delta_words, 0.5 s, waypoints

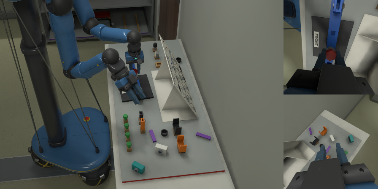R -6 1049 1058, 55 73 -39, -58 0 -82, 33. L -33 1204 1432, 0 100 1, 99 0 13, 30. Base. Camera 1348, 0 70 72, 100 0 0

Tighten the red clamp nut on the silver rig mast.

R right 0 L right 0 cw 53 close 11 B500500500
